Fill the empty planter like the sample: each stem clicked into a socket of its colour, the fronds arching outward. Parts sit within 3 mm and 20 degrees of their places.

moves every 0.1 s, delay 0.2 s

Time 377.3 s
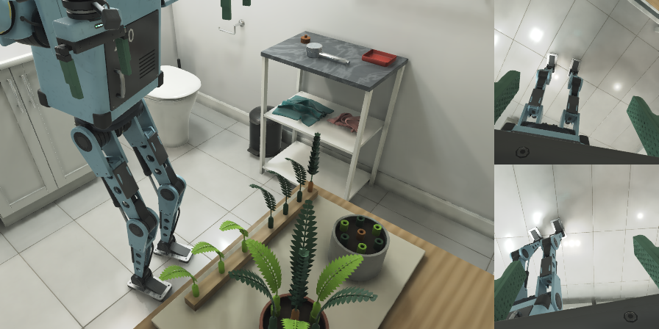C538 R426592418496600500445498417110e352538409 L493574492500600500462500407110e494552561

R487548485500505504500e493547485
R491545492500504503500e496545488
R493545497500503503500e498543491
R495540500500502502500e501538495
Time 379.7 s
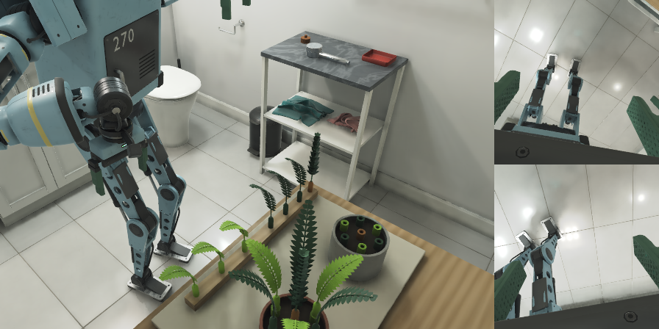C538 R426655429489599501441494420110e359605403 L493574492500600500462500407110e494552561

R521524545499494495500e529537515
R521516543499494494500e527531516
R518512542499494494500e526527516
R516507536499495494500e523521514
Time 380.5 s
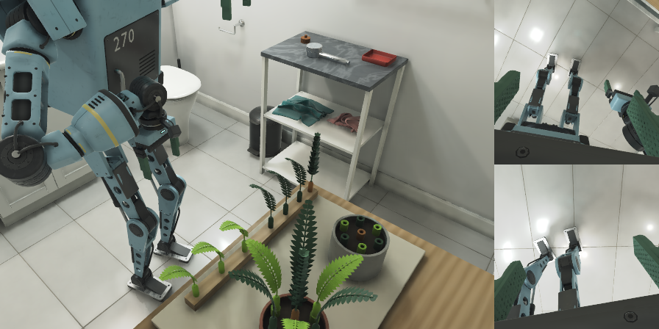C538 R441666462505600497453499412110e380628415 L493574492500600500462500407110e494552561

hold
hold
hold
B502500499
B510499494
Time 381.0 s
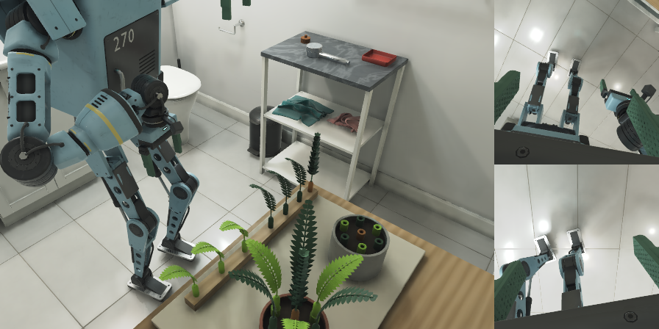C538 R441666463506600497454500411110e381629415 L493574492500600500462500407110e494552561

B522498487
B534497479
B544496473
B553495467
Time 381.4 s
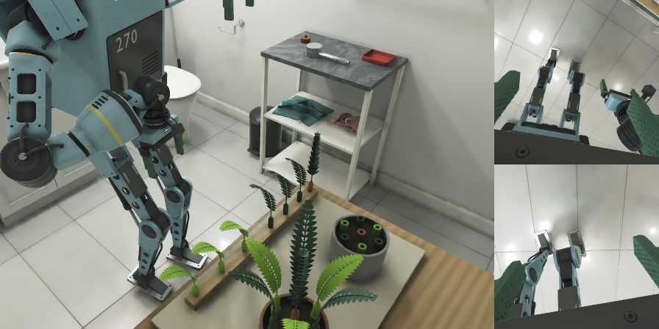C538 R445666458506600497451500413110e384629412 L498573485500600500459500409110e502552554

B559494464
B562493461
B564492460
B564493460
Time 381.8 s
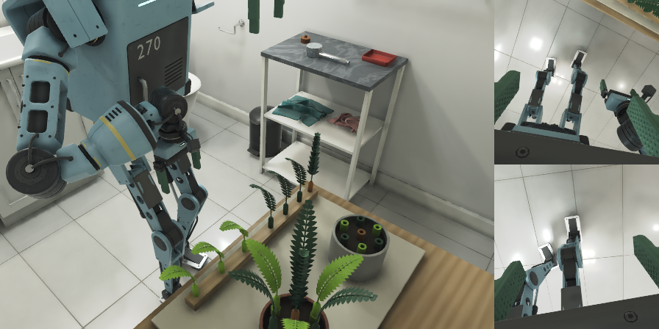C538 R459666440505600496442500419110e392629402 L514573462500600500449500414110e525552530

B561494463
B555494466
B547495470
B538496476
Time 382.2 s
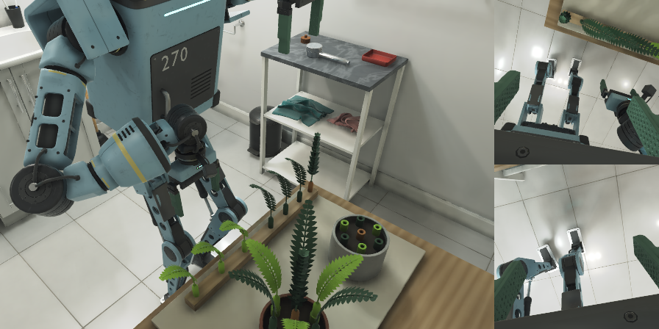C538 R470667420504600496433500426110e400629389 L528574435500600500440500420110e546552502

B527497483
B516499490
hold
hold
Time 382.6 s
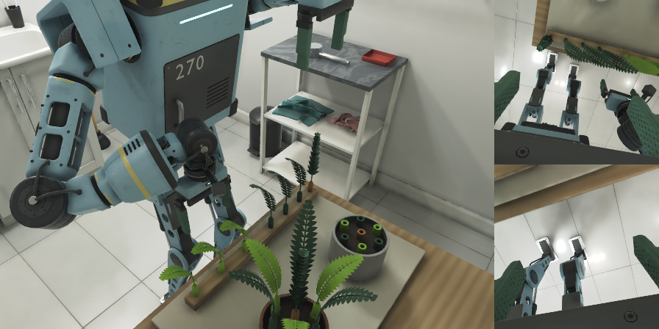C538 R475667409504600496429500430110e403629383 L533574421500600501435500424110e555552487

hold
hold
hold
hold
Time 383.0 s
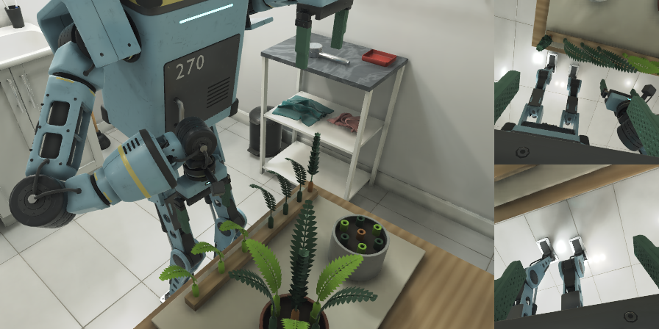C538 R474666410504600495429500430110e403629384 L532573422500600500435500424110e555552487

hold
hold
hold
hold
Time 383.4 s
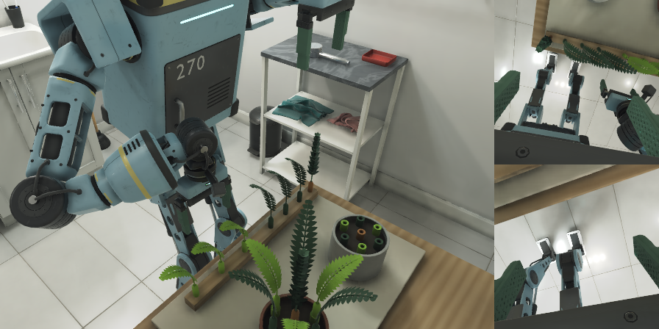C538 R475666410504600495429500430110e403629383 L532574422500600500435500424110e555552487

R503500501498500498460
R506500502496501496460
R511501504493501494460
R517501506490502491460
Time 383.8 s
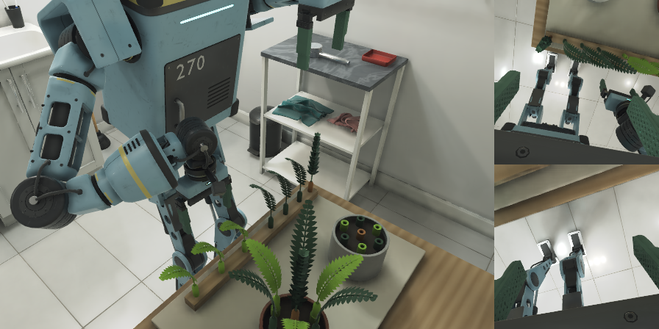C538 R476666410507599492428500430094e403630384 L533574422500600500435500424110e555552487

R520500507488502489460
R521500507487502488461
R521500507487502488500
R521500507487503488500
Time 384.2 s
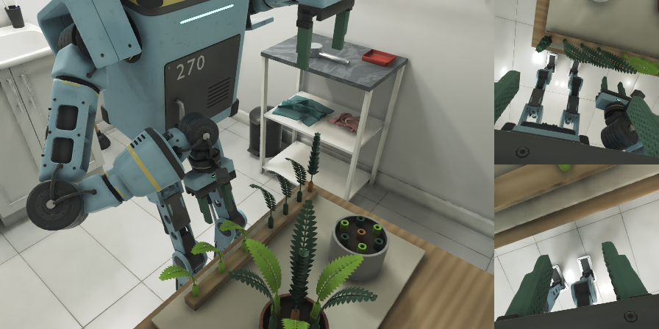C538 R484667413522594476426500433037e408635388 L533574422500600500435500424110e555552487

R521500507486503488500
R521500507486502488500
R521500507486502489500
R520500507486502489500
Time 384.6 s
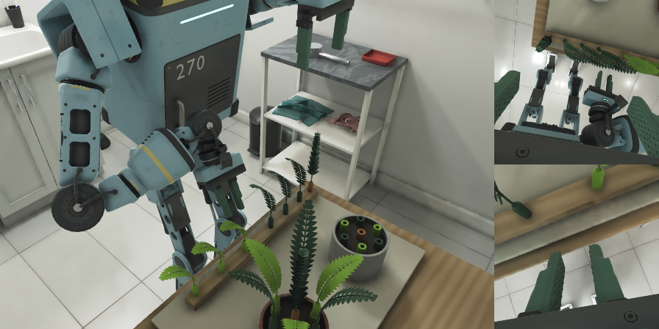C538 R493667416537582457424500436026e415640393 L533574422500600500435500424110e555552487

R520500507487502489500e517508511
R518499507488502490500e517506510
R513499505491501493500
R508499503494501496500
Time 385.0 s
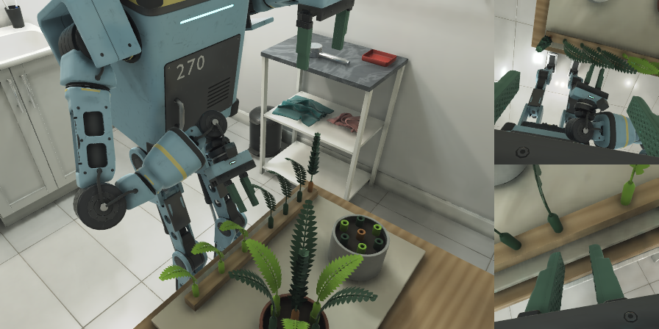C538 R502666420547566441421500438026e422644398 L533574422500600500435500424110e555552487

R504500501497500498500
hold
hold
hold
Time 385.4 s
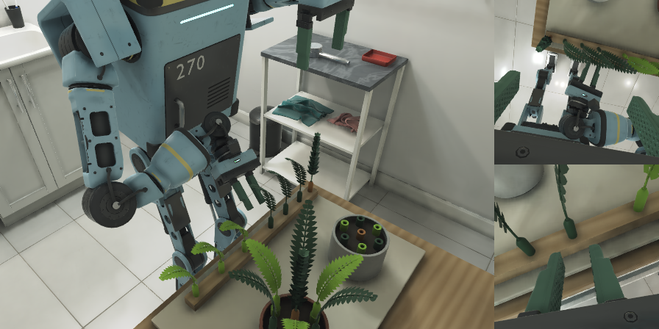C538 R504666420549560437421500439026e424645400 L533574422500600500435500424110e555552487

R503504496
R508508492
R513511487
R516511484500499500500
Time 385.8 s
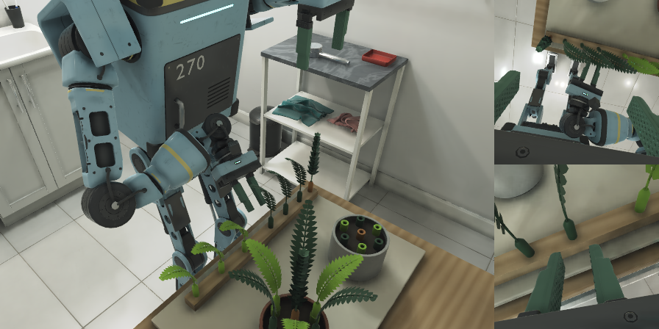C538 R506668419549560437421500438026e424645399 L533574422500600500435500424110e555552487

R515508483
R513505485e503494492
R509503489
R505501493
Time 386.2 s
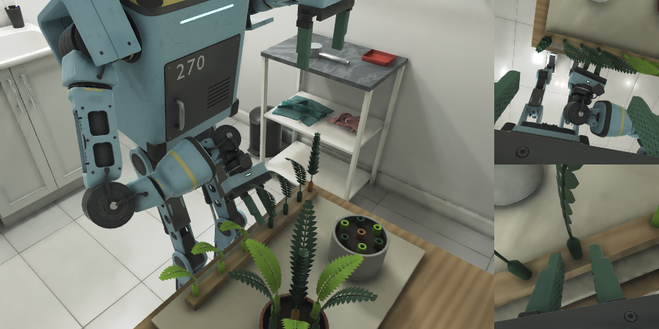C538 R512672412550560437422500438026e425643397 L533574422500600500435500424110e555552487

R502500497
hold
hold
R500500500500500500480
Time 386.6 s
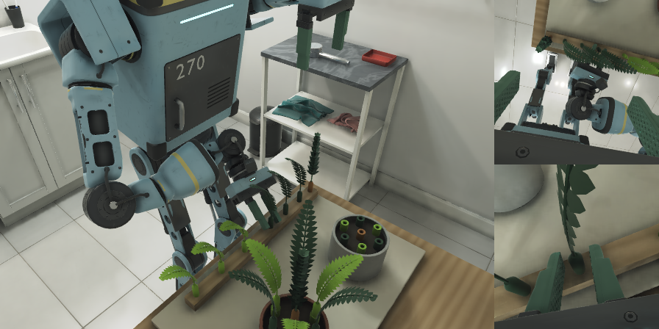C538 R514672410550560437422500438026e426642396 L533574422500600500435500424110e555552487

hold
hold
hold
hold
hold
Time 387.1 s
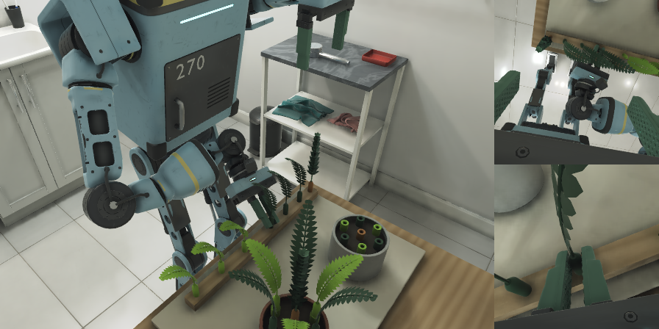C538 R514672410550560437422500438011e426642396 L533574422500600500435500424110e555552487

R500500500500496500500
R500500500500492500500
R500500501500487500500
R501500501500483500500
R501500500500481500500e483482479
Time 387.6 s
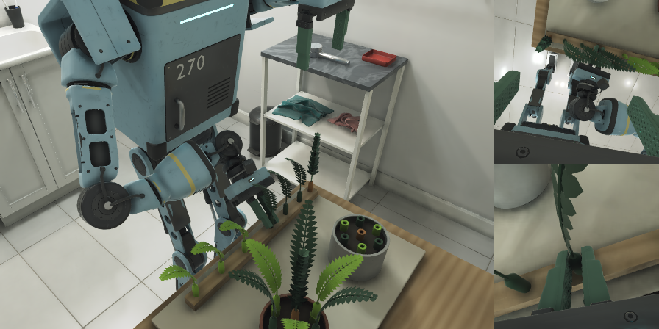C538 R514672410557560443429500429011e422640393 L533574422500600500435500424110e555552487

R501499500500481500500
R501499500500482500500
R501499500500482500500
R501500500500482500500
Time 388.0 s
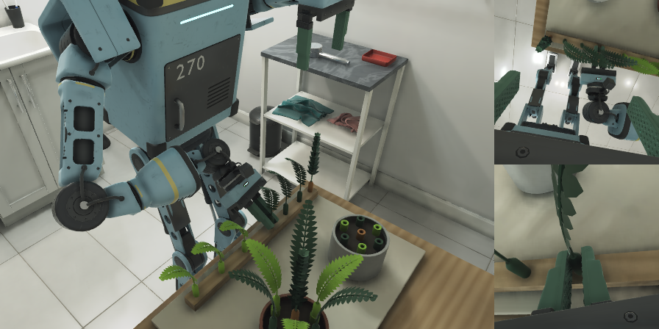C538 R514672411570560462452500412011e414632385 L533574422500600500435500424110e555552487

R501500500500482500500e488478485
R501500500499486500500
R501499499499490500515
R501500499500495500500
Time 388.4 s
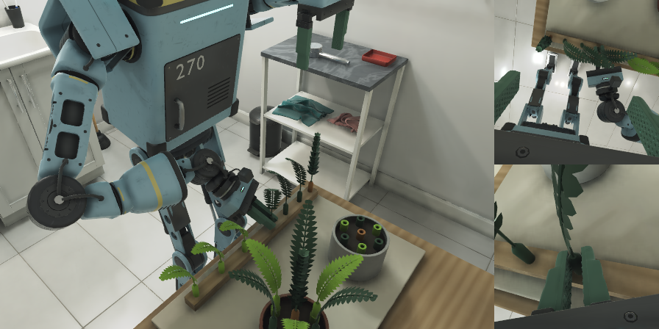C538 R514672411577560481476500403011e409624379 L532573422500600500435500424110e555552487

hold
R500500500
hold
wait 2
R500500500500503500500
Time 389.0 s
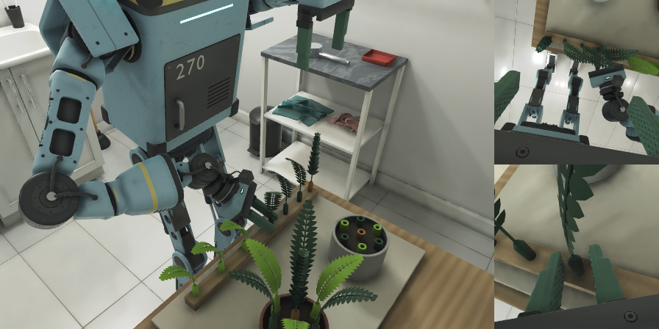C538 R514672411578560484480500402026e408622378 L533574422500600500435500424110e555552487

R499500500500507500500
R500500500500512500500
R500500499499516500500
R499501499500518500500
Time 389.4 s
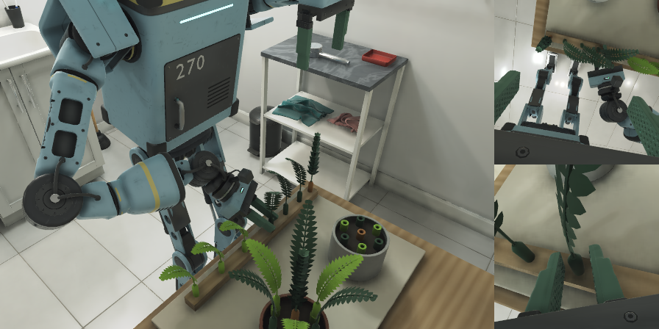C538 R514672411576560477470500404026e410626380 L533574422500600500435500424110e555552487

R499500499500518500500e516519514
R499500499500518500500
R499501500500518500500
R499500500499518500500
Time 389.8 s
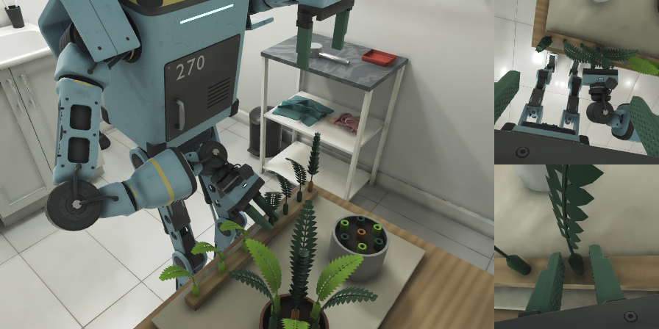C538 R514672410567560457446500416026e416634386 L533574422500600500435500424110e556552487

R499500500499517500500
R499500500500514500500e515510513
R499500499500510500500
R500500500500505500500
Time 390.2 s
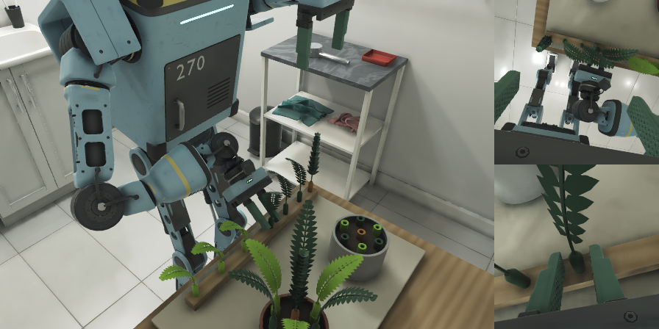C538 R514672410555560442427500432026e423641394 L533574422500600500435500424110e555552487

hold
hold
R500500500500500500480
hold
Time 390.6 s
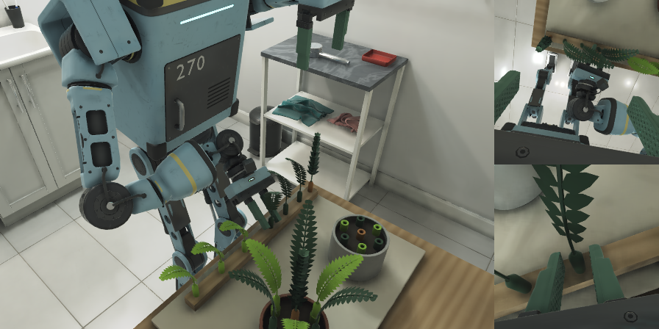C538 R514672410552560439424500435026e425642395 L533574422500600500435500424110e555552487

hold
hold
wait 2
R500496500
R500492499
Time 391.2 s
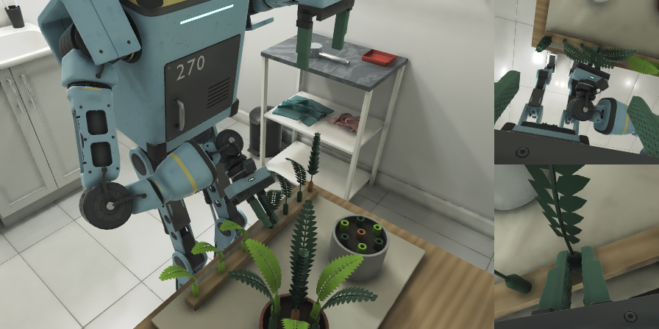C538 R514672410552560439424500435011e425642395 L533574422500600500435500424110e555552487

R500486500
R499482499500499500500
R496482492500496500500
R491484484500492500500
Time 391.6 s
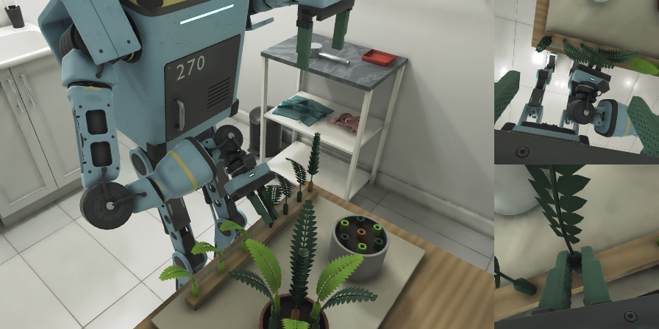C538 R513666410552560440424500434011e425641394 L533574422500600500435500424110e555552487

R489484480500488500500e472474472
R490483479500485500500e468468470
R498477482500484500500e474467473
R506471487500484500500e483467477
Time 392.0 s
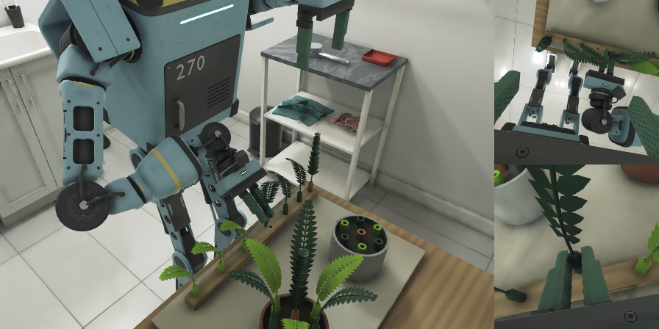C538 R509659402562560449436500423011e414630383 L532573422500600500435500424110e555552487

R512463487500483500500e489465478
R516458487500483500500e493464479
R521458488501484500500e501467482
R527461489501487499500e509473486
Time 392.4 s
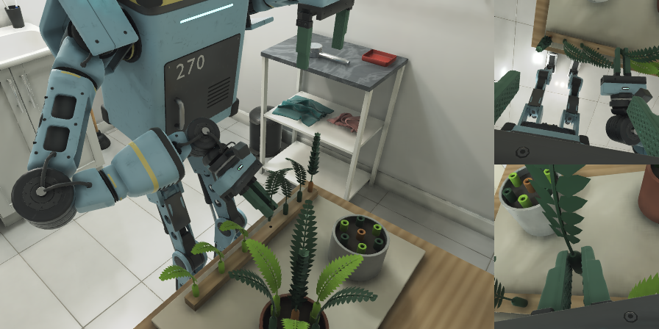C538 R513644396572560466458499409011e409616374 L533574422500600500435500424110e555552487

R532472491500489499500
R535483492500490500500
R540497492500491500500
R543509490500490500500
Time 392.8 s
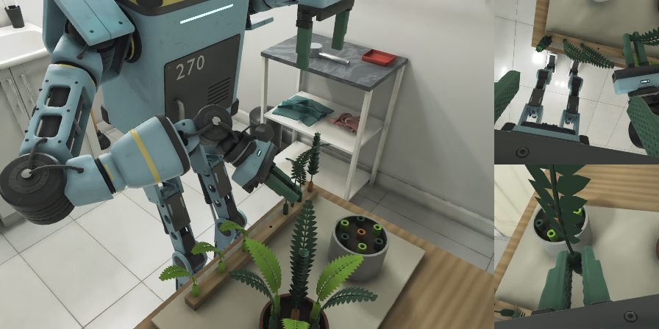C538 R527632392577560480475500403011e415607369 L533574422500600500435500424110e555552487

R544517490500490500500
R544519490500490499500
R542520491500490499500e530499504
R538519491500491500500
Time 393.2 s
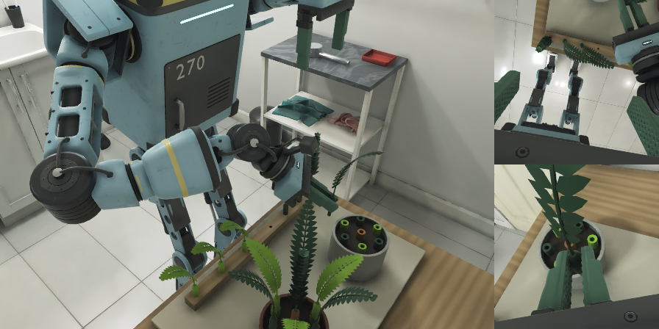C538 R546637388579560492490500401011e428608371 L533574422500600500435500424110e555552487

R528515493500494500500
R517510496500496500500
R507506498
hold
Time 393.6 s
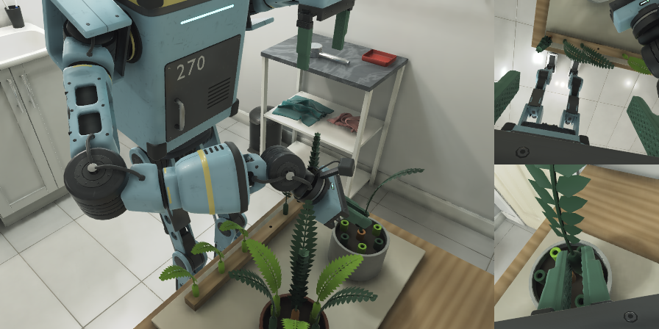C538 R559643385580560500500500400011e438607372 L533574422500600500435500424110e555552487

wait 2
R500500500
R503501500
R508501500
R513503500
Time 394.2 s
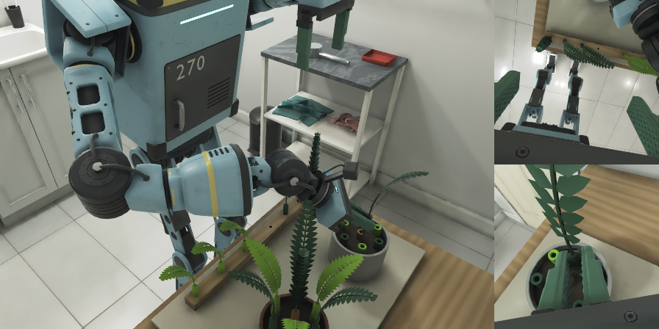C538 R559644385580560500500500400011e439607373 L533574422500600500435500424110e555552487

R517504500
R516505500
R512506501
R507508500
